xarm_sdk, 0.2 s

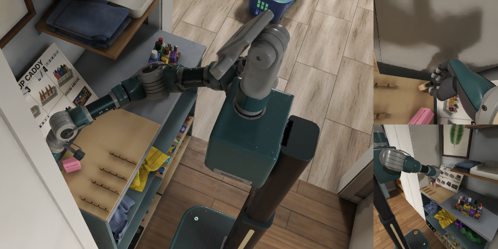R 596 196 102, 0 0 -100, 41 91 0, 26, tips 15 26 124, 24 68 126, 7 67 125, -10 40 66, -21 38 59. Base. Camera 42 571 1321, 15 -52 -84, -93 -36 6
arm.set_servo_cartesian([596.3, 195.6, 102.1, -180.0, 0.0, 155.9])
arm.set_gripper_position(233)
arm.move_thumb(14.8, 26.0, 124.4)
arm.move_index(24.1, 67.6, 125.9)
arm.move_middle(6.6, 67.2, 125.3)
arm.move_ring(-9.8, 40.3, 65.9)
arm.move_little(-20.9, 38.5, 58.9)
base.move(0.0, 0.0, 0.0)

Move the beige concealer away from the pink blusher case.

arm.set_servo_cartesian([595.7, 195.1, 100.7, -180.0, 0.0, 155.9])
arm.move_thumb(14.8, 27.1, 124.4)
arm.move_index(24.1, 66.6, 125.9)
arm.move_middle(6.6, 66.3, 125.3)
arm.move_ring(-9.8, 40.4, 65.7)
arm.move_little(-20.6, 38.5, 59.0)
base.move(0.0, 0.2, 0.0)
